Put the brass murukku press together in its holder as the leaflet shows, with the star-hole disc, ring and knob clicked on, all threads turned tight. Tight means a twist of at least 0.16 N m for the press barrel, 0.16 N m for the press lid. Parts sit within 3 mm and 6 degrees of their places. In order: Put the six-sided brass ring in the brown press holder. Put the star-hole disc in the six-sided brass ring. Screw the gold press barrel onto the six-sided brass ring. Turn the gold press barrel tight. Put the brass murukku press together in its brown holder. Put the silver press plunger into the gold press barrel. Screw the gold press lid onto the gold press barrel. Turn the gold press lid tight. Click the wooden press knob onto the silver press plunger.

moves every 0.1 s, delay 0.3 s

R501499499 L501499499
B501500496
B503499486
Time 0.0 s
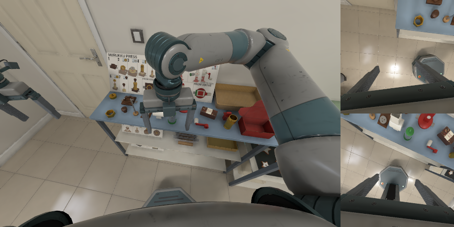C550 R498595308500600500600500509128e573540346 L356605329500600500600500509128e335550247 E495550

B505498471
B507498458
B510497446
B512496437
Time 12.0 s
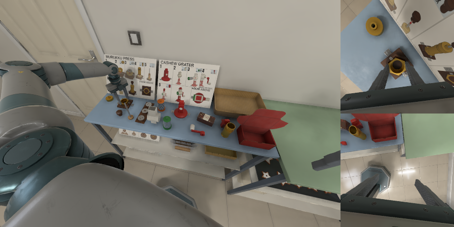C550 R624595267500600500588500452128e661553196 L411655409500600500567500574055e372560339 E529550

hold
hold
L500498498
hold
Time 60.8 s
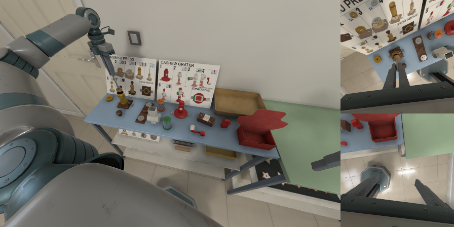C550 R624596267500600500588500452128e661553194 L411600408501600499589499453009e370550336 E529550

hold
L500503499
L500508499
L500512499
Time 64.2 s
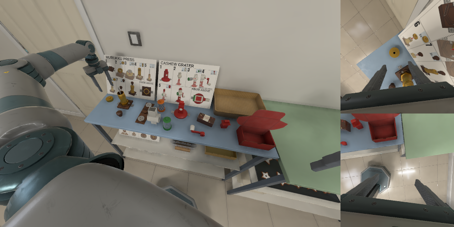C550 R624596267500600500588500452128e661554194 L382635420501600499555501583076e370557336 E529550

L496521501501489500500
hold
L499501498501499500500
L499499499
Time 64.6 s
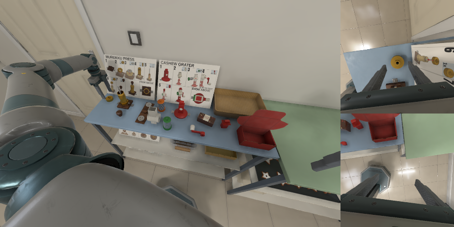C550 R624596267500600500588500452128e661554194 L376651422500600499519501598076e374561339 E529550

hold
L501501499
L501510499
L500520499
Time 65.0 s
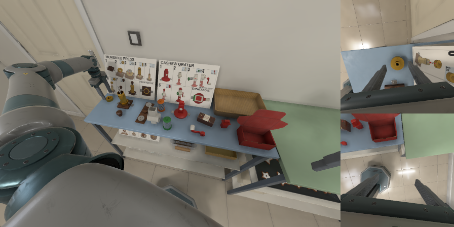C550 R624596267500600500588500452128e661554195 L376653422500600500516500599076e374562340 E529550

L500524499
L500522499
L501513499
L500505499
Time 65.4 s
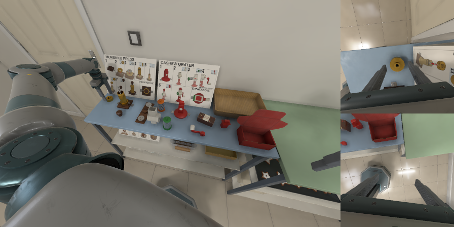C550 R624596267500600500588500452128e661554195 L376657422500600500517500599076e375563341 E529550

hold
hold
L500499499500500500460
L500499499500500500460
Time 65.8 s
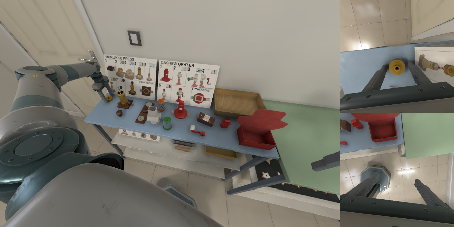C550 R624596267500600500588500452128e661554194 L376662422500600500517500599076e377566342 E529550

L500499499500500500460
L500499499500500500490
L500499499500500500490
L500499499500500500490
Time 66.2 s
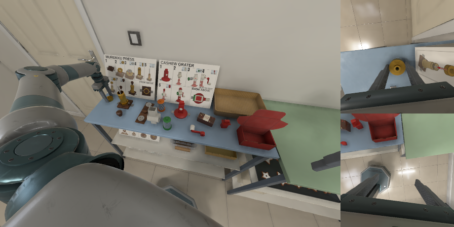C550 R624596267500600500588500452128e661554195 L376662422500600500517500599055e377566342 E529550

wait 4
L501489499500499500508
L501476498500497500500
L503457498500493500500
L506441496500488500500
L512429494500482500500
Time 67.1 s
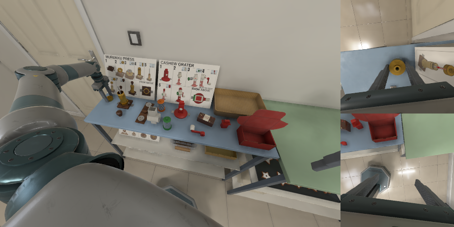C550 R624596267500600500588500452128e661554194 L376661422500600500516500599055e377566342 E529550

L518424491500477500500
L528424488500474500500
L537428485500473500500
L548436481499473500500
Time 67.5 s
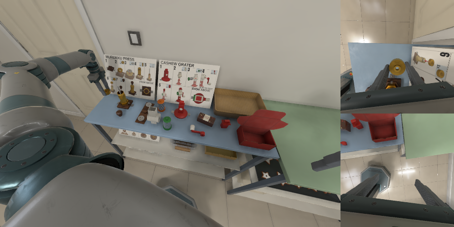C550 R624596267500600500588500452128e661554195 L378641421500600500500500600055e372560338 E529550

L556448477499474500500
L560469475499477499500
L558490475499481499500
L543509481499487499500
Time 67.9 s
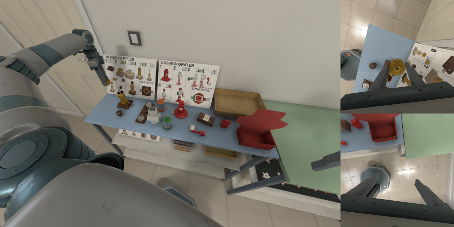C550 R624596267500600500588500452128e661554195 L392617416500600501468499595055e368554334 E529550

L525519488499492499500
L511517495
hold
hold
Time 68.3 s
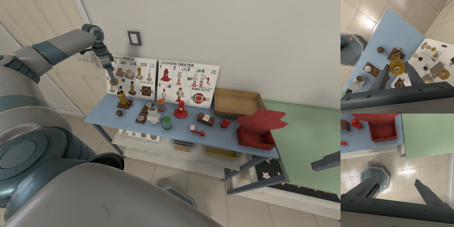C550 R624596267500600500588500452128e661554195 L409614409500600500448500586055e368554334 E529550

Le500495500
hold
hold
hold
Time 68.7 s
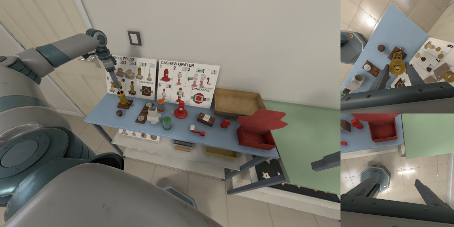C550 R624596267500600500588500452128e661554195 L411617408501600500446501584055e369555334 E529550

L500505498500496500500
L500514498500493500500
L500527498500493501500
L500535499
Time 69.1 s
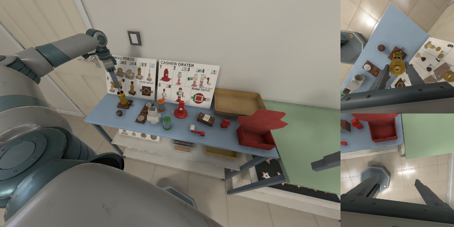C550 R624596267500600500588500452128e661554195 L411617408501600500446501584055e369554334 E529550

L500532499
L500524499
L500516498
L500511498
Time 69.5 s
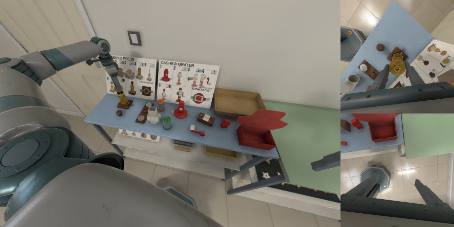C550 R624596267500600500588500452128e661554195 L411627408500600499441500580055e369556335 E529550

L500506498
hold
L500499499500500500508
hold
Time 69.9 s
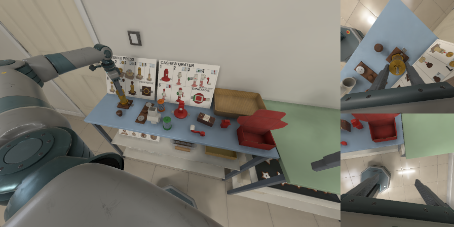C550 R624596267500600500588500452128e661554195 L411634408500600500441500580055e369557335 E529550

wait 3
L500499499500523500500e501497502
L500499499500547500500
L500499499500564499500
L500499499500568499500
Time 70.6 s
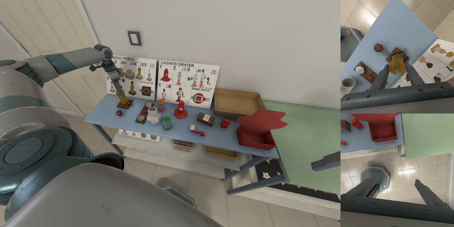C550 R624596267500600500588500452128e661554195 L411634408500600500441500581055e369557335 E529550

L500499499500568500500
L500499499500569500500
L500499499500569500500
L500499499500569500500e501498503
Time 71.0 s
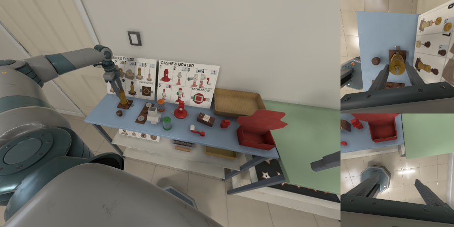C550 R624596267500600500588500452128e661554195 L411634408500600500512500599055e369557335 E529550

L500499499501568500500
L500499500501568500500
L500499500500569500500
L500499499500569500500
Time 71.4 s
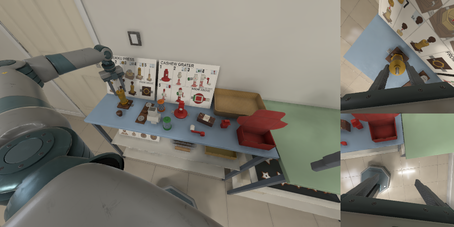C550 R624596267500600500588500452128e661554195 L411634408500600500582500557055e369557335 E529550

L500499499500569500500
L500499499501569500500
L500499499501569500500
L500499499500569500500e501498502
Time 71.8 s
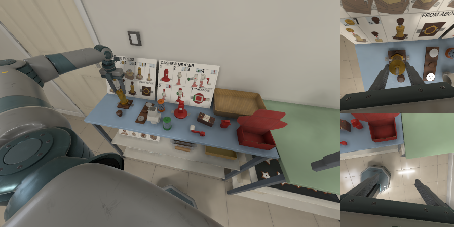C550 R624596267500600500588500452128e661554195 L411634409500600500597500477055e369557335 E529550

L500499499500568500500
L500499499500568500500
L500499499500569500500
L500499499500569500500
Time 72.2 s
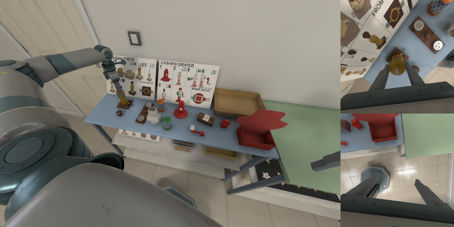C550 R624596267500600500588500452128e661554195 L411634409500600500548500412055e369558335 E529550

L500499499500569500500
L500499499500569500500e501498502
L500499499501569500500
L500499499501569500500
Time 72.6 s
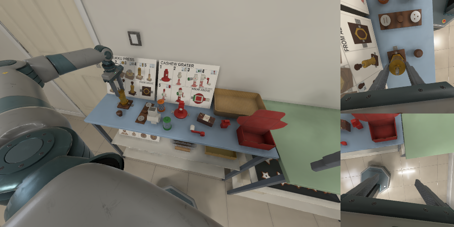C550 R624596267500600500588500452128e661554195 L411635408500600500466500406055e369557335 E529550

L500499499500569500500
L500499499500569500500
L500499499500568500500
L500499499500552500500
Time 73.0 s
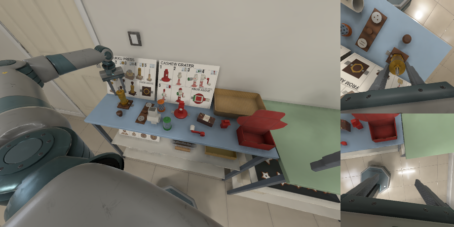C550 R624596267500600500588500452128e661554195 L411635408500600500407500463055e369557335 E529550

L500499499500529500500
hold
hold
hold
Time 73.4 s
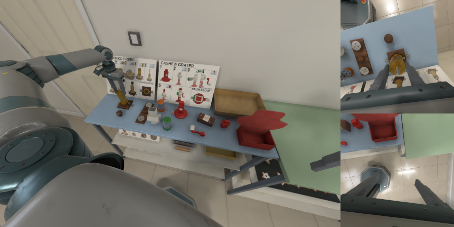C550 R624596267500600500588500452128e661554195 L411635408500600500406500535055e369558335 E529550

L501499499500500500510
L501499499500500500506
L500499499500499500500
L500499499500483500500
L500499499500460500500e500497502
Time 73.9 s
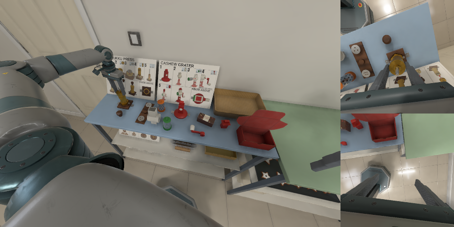C550 R624596267500600500588500452128e661554195 L411635408500600500408500539065e369558335 E529550

L500499499500442500500
L500498499501434500500
L500498499500431500500
L499499498500431500500
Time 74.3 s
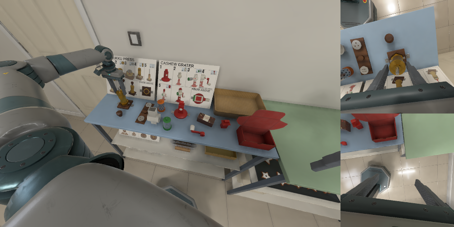C550 R624596267500600500588500452128e661554194 L411635408500600500402500521061e369558335 E529550

L500499499500431500500
L500499499500431500500
L500499499500431500500
Re501500501 L500498499500431500500e501497502
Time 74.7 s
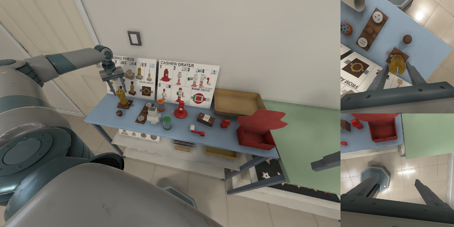C550 R624596267500600500588500452128e661554195 L411635408500600500418500442061e369557335 E529550

L500498499500431500500
L500498499500431500500
L500499498500431500500
L500499499500431500500
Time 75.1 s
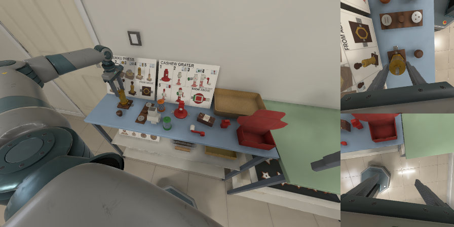C550 R624596267500600500588500452128e661554195 L411635408500600500489500401061e369557335 E529550

L500499499500431500500
L500499499500431500500
L500499498499431500500
L500498499500431500500
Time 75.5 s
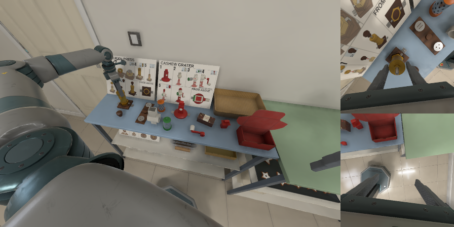C550 R624597267500600500588500452128e661554195 L411635408500600500567500426061e369558335 E529550

L500498499500431500500e501498503
L500499499500431500500
L500498499500430500500
L500499499500430500500
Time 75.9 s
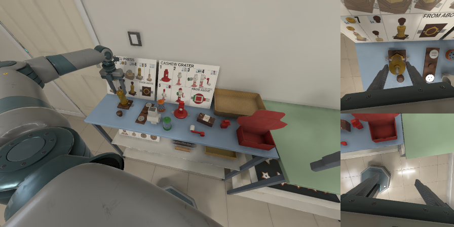C550 R624597267500600500588500452128e661554195 L411635408500600500600500501061e369558335 E529550

L500499499500431500500
L500499499500431500500e500499502
L500498499500431500500
L500498499501431500500
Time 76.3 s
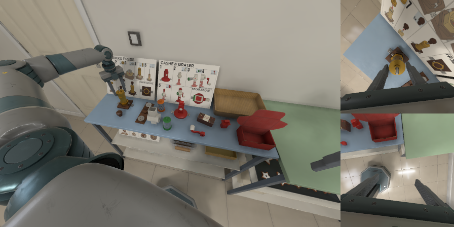C550 R624596267500600500588500452128e661554195 L411635408500600500565500576061e369557335 E529550

L500498499501431500500
L500499498500442500497
L500499499500464500500
L500499499500484500500
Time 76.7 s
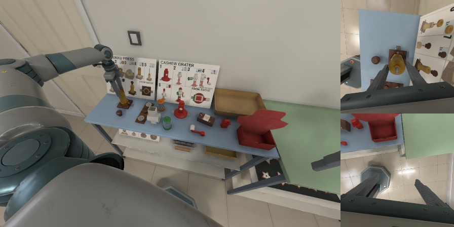C550 R624595267500600500588500452128e661554195 L411634409500600500486500599061e369557335 E529550

L500499499500496500497
hold
L500499499500500500497
hold
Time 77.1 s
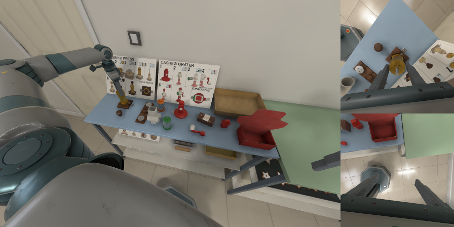C550 R624595267500600500588500452128e661554195 L411634408500600500438500579058e369557335 E529550

hold
L500499499501511500496
L500499499501533500508e500497502
L500499499500554500500
L500499499500565500500
L500499499500568500500
